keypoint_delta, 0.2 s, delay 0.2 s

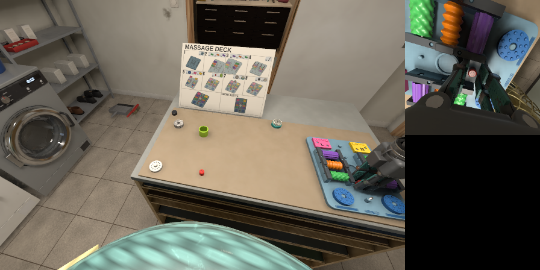R 514 493 262, 1 100 1, -18 1 -98, 24. Camera 540, 0 73 69, 100 0 0

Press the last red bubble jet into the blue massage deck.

R482445502501500500501500500
